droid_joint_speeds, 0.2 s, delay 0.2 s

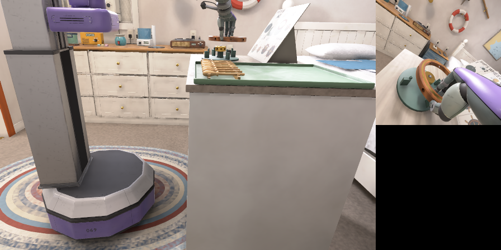R joints 14 84 99 48 -76 -84, 663 -2 979, 8 17 -98, 46 87 18, 16, tips 16 30 122, 21 61 123, 4 61 123, -12 64 119, -28 58 108. Torso joints 712. Base. Camera 332 -1190 1020, 13 91 -39, 99 -13 2

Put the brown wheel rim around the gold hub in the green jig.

[-0.05, -0.05, -0.025, 0.01, 0.09, 0.00, 0.99, 0.000, 0.000, 0.000, 0.000, 0.000, 0.000, 0.000, 0.000, 0.000, 0.000, 0.000, 0.000, 0.000, 0.000, 0.000, 0.000, 0.000, 0.000, 0.00]
